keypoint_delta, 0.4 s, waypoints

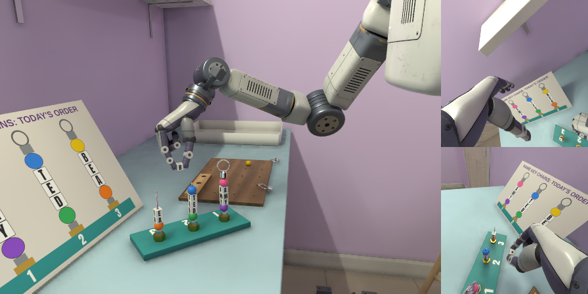R -95 221 700, 11 94 -32, -94 0 -33, 3, tips 15 33 124, 16 57 125, 6 45 63, -10 42 56, -22 41 51. L -215 -131 642, 0 100 0, 98 0 -21, 96, tips 15 12 123, 21 -106 124, 4 -106 125, -13 -107 122, -28 -104 102. Camera 364, 0 26 97, 100 2 0

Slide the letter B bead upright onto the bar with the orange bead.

R466494416508499507519499504t501513496i502488495m500499500r500500500l501499501 L500500500
